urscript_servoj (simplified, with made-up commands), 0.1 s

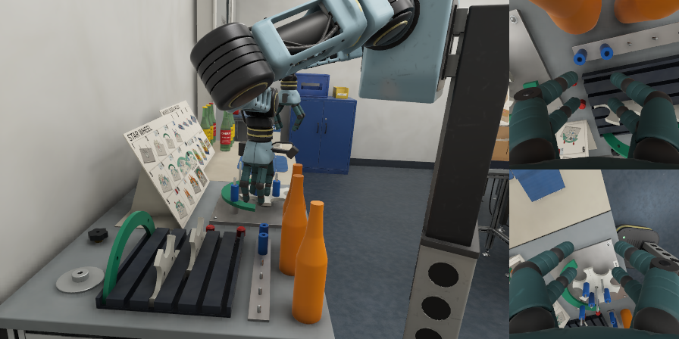R joints 88 63 -103 102 -95 78 32, 462 -307 212, -2 -3 -100, -99 -14 3, 46, tips 18 -31 131, 19 31 131, -19 31 130, -19 -31 130. L joints 52 59 -88 130 54 -79 -2, 310 177 126, 1 -1 -100, -25 97 -1, 37, tips 18 27 131, 19 -26 131, -19 -26 131, -19 26 131. Torso joints 857. Base. Camera -78 879 426, 47 -83 -29, -86 -50 4
right: servoj([1.5386, 1.0944, -1.8003, 1.7796, -1.6536, 1.3576, 0.5610])
right: rq_move(150)
right: set_thumb([0.018, -0.031, 0.131])
right: set_index([0.019, 0.031, 0.131])
right: set_middle([-0.019, 0.031, 0.130])
right: set_ring([-0.019, -0.031, 0.130])
left: servoj([0.9058, 1.0302, -1.5409, 2.2642, 0.9453, -1.3728, -0.0321])
left: rq_move(171)
left: set_thumb([0.018, 0.027, 0.131])
left: set_index([0.019, -0.026, 0.131])
left: set_middle([-0.019, -0.026, 0.131])
left: set_ring([-0.019, 0.026, 0.131])
set_torso([0.857])
set_base([0.000, 0.000, 0.0000])

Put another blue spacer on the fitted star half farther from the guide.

right: servoj([1.5382, 1.0919, -1.8004, 1.7759, -1.6537, 1.3576, 0.5599])
right: rq_move(149)
right: set_thumb([0.018, -0.031, 0.130])
right: set_ring([-0.019, -0.031, 0.131])
left: servoj([0.8297, 1.0663, -1.5950, 2.2015, 0.8606, -1.2574, -0.1027])
left: set_index([0.019, -0.026, 0.130])
set_base([0.000, 0.000, 0.0002])
